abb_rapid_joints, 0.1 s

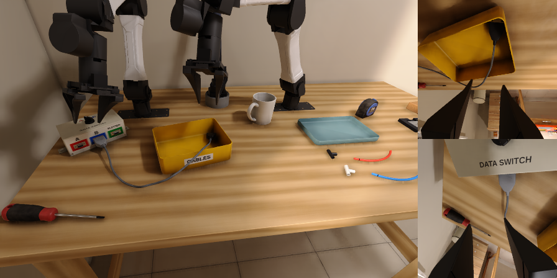R joints -10 -18 121 54 95 -48, 307 -389 127, 38 -15 -91, -53 77 -35, 52. L joints 63 28 63 71 109 41, 281 -75 152, 43 -12 -90, 32 95 3, 46. Camera 809 -144 407, -80 11 -59, 13 99 2
T_ROB_R: MoveAbsJ [-9.7,-18.3,121.1,53.5,94.7,-47.8], vmax, fine, tool0;
T_ROB_R: g_MoveTo 52.0;
T_ROB_L: MoveAbsJ [63.2,27.6,63.4,70.6,109.1,41.0], vmax, fine, tool0;
T_ROB_L: g_MoveTo 46.3;

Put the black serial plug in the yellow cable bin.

T_ROB_L: MoveAbsJ [63.2,27.6,63.4,71.1,109.1,41.3], vmax, fine, tool0;
